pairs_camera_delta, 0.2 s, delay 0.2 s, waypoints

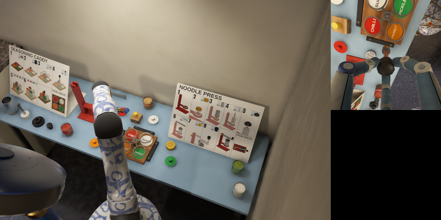R -255 66 1552, 5 60 80, -61 65 -45, 27, tips 0 -22 146, 19 11 145, -18 11 145. Base. Camera 2195, -5 -61 -79

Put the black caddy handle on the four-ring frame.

position x=+66 y=+5 z=-11 rotation rx=-1.6 ry=-17.0 rz=-23.0 grip=-15 thumb thumb_x=+0 thumb_y=+19 thumb_z=-9 index index_x=-24 index_y=-14 index_z=-15 middle middle_x=+22 middle_y=-14 middle_z=-14
